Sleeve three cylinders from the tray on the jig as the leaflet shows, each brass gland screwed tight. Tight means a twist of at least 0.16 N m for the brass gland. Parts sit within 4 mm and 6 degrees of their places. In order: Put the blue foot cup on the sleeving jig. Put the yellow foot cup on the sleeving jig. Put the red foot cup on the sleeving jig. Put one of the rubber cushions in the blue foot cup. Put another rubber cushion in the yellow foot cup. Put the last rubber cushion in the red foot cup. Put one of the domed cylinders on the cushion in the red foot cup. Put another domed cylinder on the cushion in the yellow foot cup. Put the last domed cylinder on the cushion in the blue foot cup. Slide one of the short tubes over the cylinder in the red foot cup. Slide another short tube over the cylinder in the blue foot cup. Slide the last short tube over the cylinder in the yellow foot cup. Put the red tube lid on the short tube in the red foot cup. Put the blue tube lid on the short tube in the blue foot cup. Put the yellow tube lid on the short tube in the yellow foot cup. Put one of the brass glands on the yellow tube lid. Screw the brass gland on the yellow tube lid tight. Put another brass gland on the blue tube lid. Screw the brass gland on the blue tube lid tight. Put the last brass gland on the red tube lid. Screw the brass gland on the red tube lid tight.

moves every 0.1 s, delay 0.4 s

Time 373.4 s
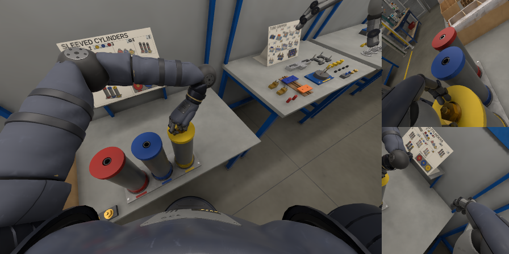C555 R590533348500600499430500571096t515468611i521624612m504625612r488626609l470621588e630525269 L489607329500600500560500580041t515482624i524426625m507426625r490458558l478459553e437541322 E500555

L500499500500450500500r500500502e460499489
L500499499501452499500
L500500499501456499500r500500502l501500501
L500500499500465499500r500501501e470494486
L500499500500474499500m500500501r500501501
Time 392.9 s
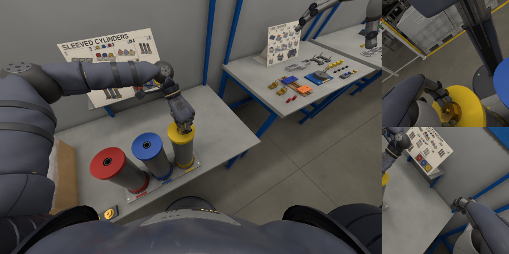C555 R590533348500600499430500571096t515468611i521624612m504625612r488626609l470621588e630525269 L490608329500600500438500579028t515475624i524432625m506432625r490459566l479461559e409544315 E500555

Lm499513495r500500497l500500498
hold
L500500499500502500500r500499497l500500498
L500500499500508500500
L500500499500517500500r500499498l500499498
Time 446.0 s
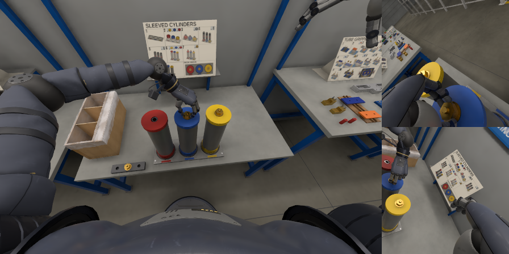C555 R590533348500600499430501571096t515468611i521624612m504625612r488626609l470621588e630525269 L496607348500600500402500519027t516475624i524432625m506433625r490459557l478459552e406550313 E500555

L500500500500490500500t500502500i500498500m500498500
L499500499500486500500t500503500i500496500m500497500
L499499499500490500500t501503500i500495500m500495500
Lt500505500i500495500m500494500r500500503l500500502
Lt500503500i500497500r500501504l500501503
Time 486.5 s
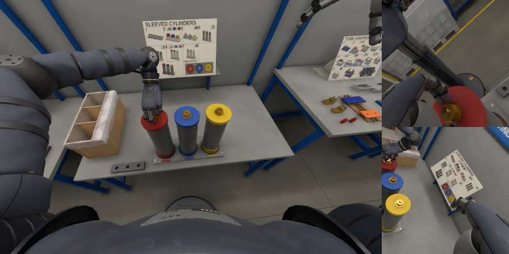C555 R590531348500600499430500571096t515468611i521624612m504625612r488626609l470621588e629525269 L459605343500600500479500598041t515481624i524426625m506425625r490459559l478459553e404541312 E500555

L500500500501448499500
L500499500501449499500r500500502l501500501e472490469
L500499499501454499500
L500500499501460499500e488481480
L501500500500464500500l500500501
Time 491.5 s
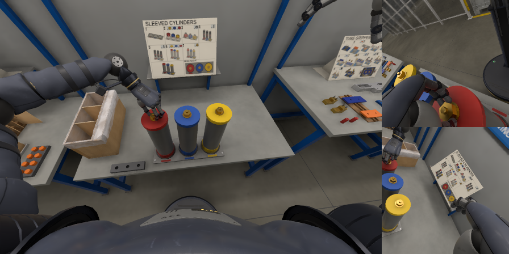C555 R590531348500600499430501571096t515468611i521624612m504625612r488626609l470621588e629524270 L459605343501600501420500560027t516474624i524433625m507431625r490457556l478458551e390549302 E500555

L501500500500551501500t499480494i499506498m499509496e534485517
L501499499501549502500t499479494i499507498e529476512
L500499499501539502500t499479494i499508498m500510497e522479508
L500499499500528502500
L500499499500515501500
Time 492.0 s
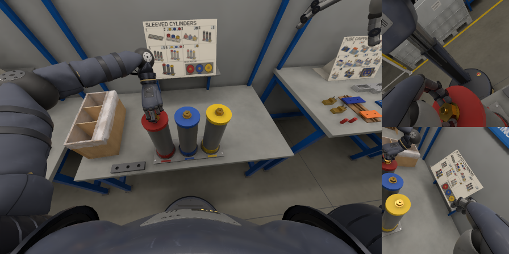C555 R590532348500600499430501571096t515468611i521624612m504625612r488626609l470621588e630525269 L459606343502600500493500600027t516474624i523433625m506432625r490457556l478458551e405548313 E500555

L500499499501505501500
Lt498481495i499507499
Lt498483495i499506499m500509497
Lt498488497i500504499m500506498
L500499498t499496499i500501499m500502499
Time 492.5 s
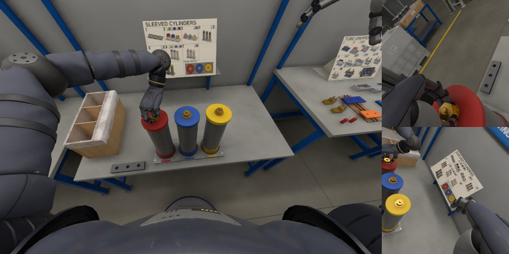C555 R590531348500600499430501571096t515468611i521624612m504625612r488626609l470621588e629525269 L459606343501600499545500589026t516474624i523434625m506432625r490457556l478458551e415540317 E500555

L500499498501497501500t500501500i500499500m500499500
L500499498501489501500t500502500i500497500m500497500e498496499
L500499498500480501500t500502500i500496500m500496500
L500499499500469501500t499503500i500495500m500495500
L499500500500459500500t499504500i500495500m500496500r500502503l500500503e480505492
L498500501501452500500t499504499m500497500r500502507l501502505
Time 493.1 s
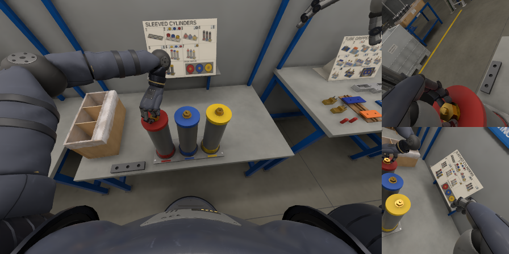C555 R590531348500600499430501571096t515468611i521624612m504625612r488626609l470621588e629525269 L459606343501600500541500591030t517477624i524432625m506431625r490457556l478458551e414540316 E500555

L498500500501449500500t499503500i500498500r500501505l501503505e467502483
L499500499500448500500t499501500i500499500r500500502l501502504
L500500499500447500500r500500502l500500503e462498474
L500500500500447500500t500499500l500500502
L499499500501447500500i500499500l500500502e464492467
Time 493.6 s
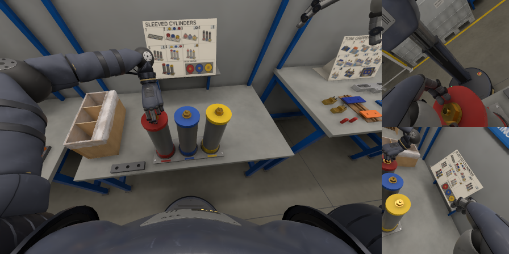C555 R590531348500600499430501571096t515468611i521624612m504625612r488626609l470621588e629525269 L459605343500600500461500592042t515482624i524426625m506425625r490459561l479460555e402542311 E500555

L499500500501447500500r500500502
L500499500501449499500e474487469
L500499499501457499500r500500502
L500500499501463500500e492479484
L501500500501466500500r500501501e500471490
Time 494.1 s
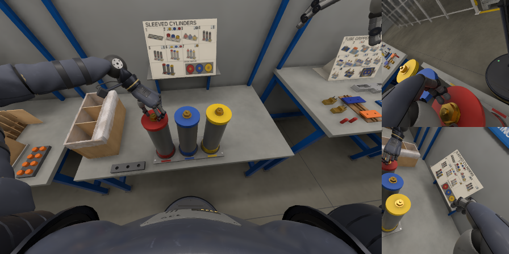C555 R590531348500600499430501571096t515468611i521624612m504625612r488626609l470621588e629524270 L459605343499600500401499516042t515482624i524425625m506425625r490459564l479461559e383539295 E500555

L501499500501470500500
L501499499500473500500e501487496
L500500499500474499500e497504497
L499501500500473499500e495514499
L499500500500468500500e496523503
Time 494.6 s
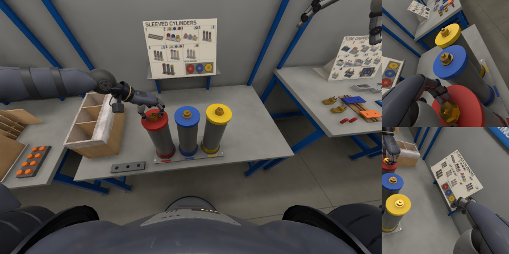C555 R590531348500600499430501571096t515468611i521624612m504625612r488626609l470621588e629524270 L459605343499600500413500451042t515482624i524425625m506425625r490460566l479461559e379529288 E500555

L499499501500463500500
L500499502500459500500
L502499501500453500500
L501500500500450501500
L500500500500452501500
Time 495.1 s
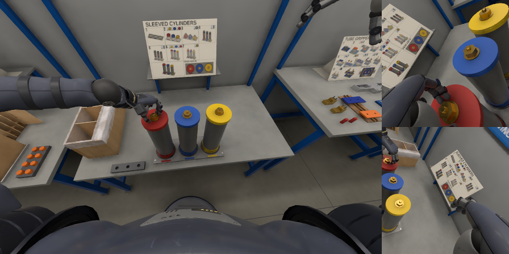C555 R590531348500600499430501571096t515468611i521624612m504625612r488626609l470621588e630524270 L459605343500600499452500412042t515482624i524425625m506425625r490460566l479461559e378532287 E500555

L500500500500458501500e535498530
L500501500500467501500
L500501500500478501500
L500500499499490500500
L499500499499497500500
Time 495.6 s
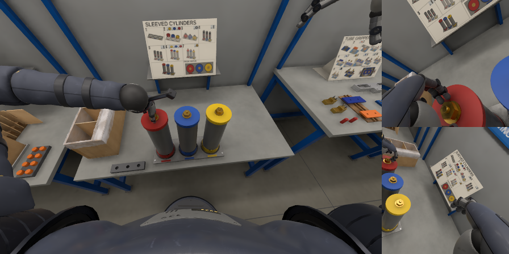C555 R590531348500600499430501571096t515468611i521624612m504625612r488626609l470621588e629524270 L459605343501600500543500410042t515482624i524425625m506425625r490460566l479461559e393534304 E500555

hold
hold
L501500500500495500500t500495500i500504500m500505500
L501501501500489500500
L500501501500486500500i500504500
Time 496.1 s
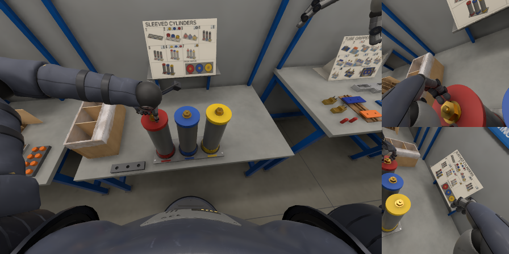C555 R590531348500600499430500571096t515468611i521624612m504625612r488626609l470621588e629524270 L459605343500600500561500421042t515482624i524425625m506425625r490460566l479461559e398534307 E500555

L500500502500488500500t500496500i500504500m500504500
L500500501500502501500t500496500i500504500e500496500
L500500500500519501500t500499500i499500500m500501500e488494492
L499500499500534500500t500492499i499502500m500503499r500499499l500500499
L499500499500545499500t501485496i499505498m500507497r500500497l500500497e464497472
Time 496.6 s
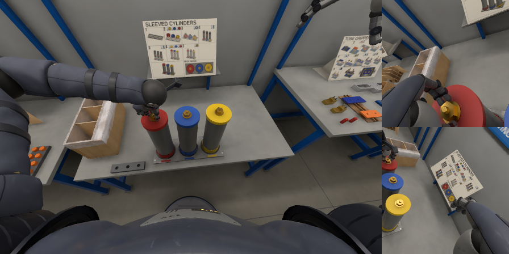C555 R590531348500600499430500571096t515468611i521624612m504625612r488626609l470621588e629524270 L459605343501600500573500431033t515478624i524429625m506430625r490460566l479461559e401535309 E500555

L499500499500549500500t501481495i499508498m500509497l501500497
L500500500500550500500t500482495i499508498m500510497r500500497
L500500500500548500500t499481494i499510498m500511496r500500497l501499498e468503467
L500500500500546499500m500511497r500500497l500500498
L500500500500541499500r500500497l500500498e486493480
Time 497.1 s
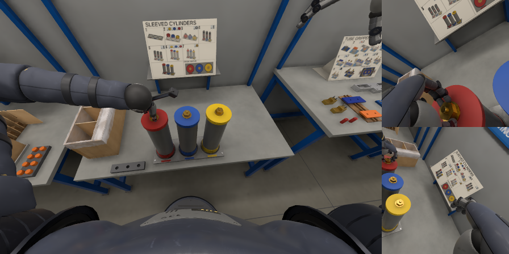C555 R590531348500600499430500571096t515468611i521624612m504625612r488626609l470621588e629525270 L459606344500600500517500401027t517474624i523432625m506432625r490460563l479461557e388534299 E500555

L500500500500534499500r500500497l500500498
L500500500500531499500
L500500500500530500500t499481495i499508498m500509497r500499498l500499498
L500500500500529500500e498508500
L500500500500529500500t498486496i500505499m500507498r499499498e497521502
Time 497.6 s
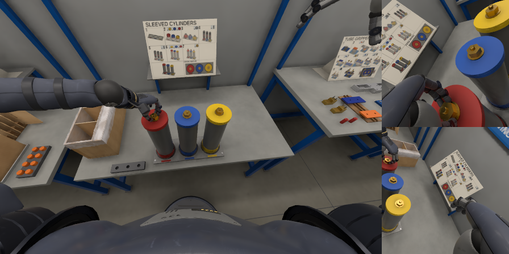C555 R590531348500600499430500571096t515468611i521624612m504625612r488626609l470621588e630525270 L459606343499600500445499416026t516474624i523433625m506432625r491460560l479460554e378533288 E500555

L500500500500531500500t498489497i500504499m501506498r499499499l500499499e499526505
L500500500500537500500t498491498i500503500m501505499e504532511
L500500500500543500500t498489497i499504499m500506498r500498499
L500500500500547500500t499487497
L501500499500549500500
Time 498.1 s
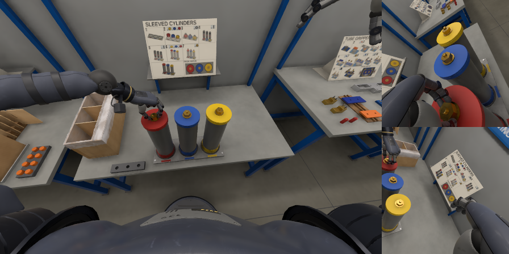C555 R590531348500600499430500571096t515468611i521624612m504625612r488626609l470621588e629524270 L459606343499600500409499459027t516474624i524433625m506432625r490459557l479459552e377536287 E500555

L501500499500550500500e531505532
L500500500500550500500t499486497i500505499m500507498
L500500500500550501500e536499529
L500500500500550501500e538493527
L500500500501550501500t499487497
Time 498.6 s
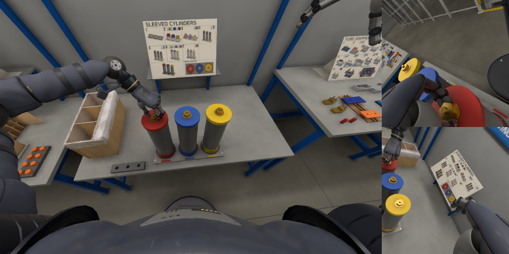C555 R590531348500600499430501571096t515468611i521624612m504625612r488626609l470621588e630525269 L459606343500600500409500542027t515475624i523433625m506432625r490457556l478458551e384548297 E500555

L500500500501550502500t499488497i499503499m501506498e532493517
L500500500501550502500t498490497m501505498e533484516
L500500500501549502500t498492498i499502500e529478512
L499500500501541502500t498491498e522476507
L499500500501530501500t499486497i499504499m500506498
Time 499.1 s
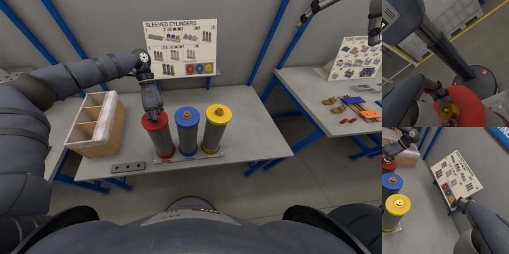C555 R590532348500600499430501571096t515468611i521624612m504625612r488626609l470621588e630525269 L459606343502600500491500600027t516475624i524433625m506432625r490457556l478458551e406547313 E500555

L499499500501517501500t499485496i499505498m500507497
Lm500507498
L499500500501502501500t499486497i500505499
Lt499486496
Lt498488497i500504499m500506498
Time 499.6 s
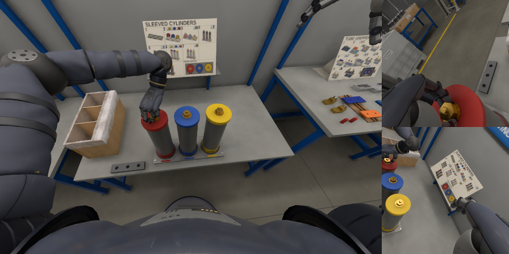C555 R590531348500600499430500571096t515468611i521624612m504625612r488626609l470621588e629524270 L459606343501600500553500585027t516475624i523433625m507432625r490457556l478458551e416539317 E500555

Lt499490497i499503499m500505498
L499499500500499500500t499496499i499501499m500502499
L499499500500498500500t500501500i500499500m500499500
L499499500500492500500t500502500i500498500m500498500
L500499499500483500500t500503500i500497500m500497500
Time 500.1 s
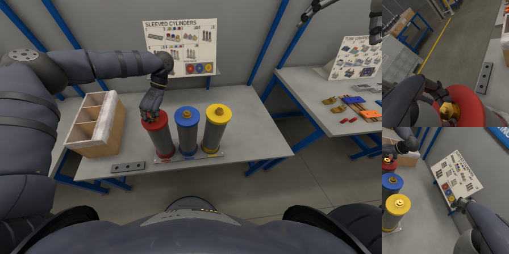C555 R590531348500600499430500571096t515468611i521624612m504625612r488626609l470621588e629524270 L459606343500600500555500584027t516475624i524433625m507432625r490457556l478458551e416539317 E500555

L500499499500472500500t500503500i500496500m500496500e491503497
L500500499500463500500t500505500i500495500m500495500r500502503l500500502
L499500500500457500500i500496501r500502507l500501503e479502491
L499500500500454500500t500502500r500500505l501503504
L499500500501452500500r500500503l501502505e469501484
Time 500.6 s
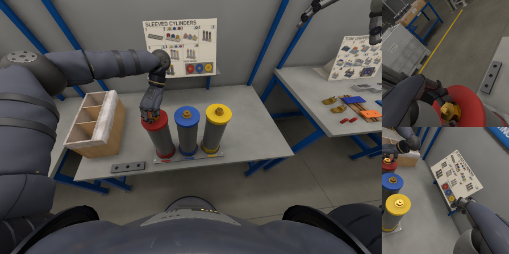C555 R590531348500600499430500571096t515468611i521624612m504625612r488626609l470621588e629524270 L459606343500600500537500593034t515478624i524430625m507429625r490457556l478458551e414540317 E500555

L500500499501451499500r500500502l500500503
L500499500500451499500l500500503e464499476
L500499500500452499500r500500502
L500499500501452499500r500500502e466495471
L500500500501451499500l500500501
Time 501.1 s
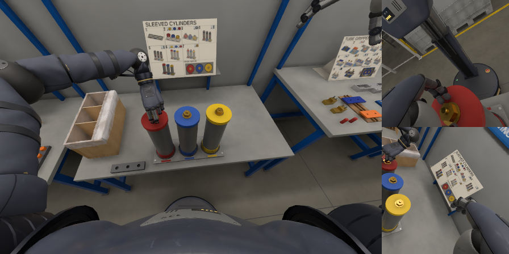C555 R590531348500600499430500571096t515468611i521624612m504625612r488626609l470621588e629525269 L459606343499600500445499584042t515482624i524425626m507425625r490459562l479461557e399541309 E500555

L500500499501451500500r500500502e474487470
L500500499501452500500r500501501
L501499500501459499500
L501499500500467499500e494480487
L500500500500470500500
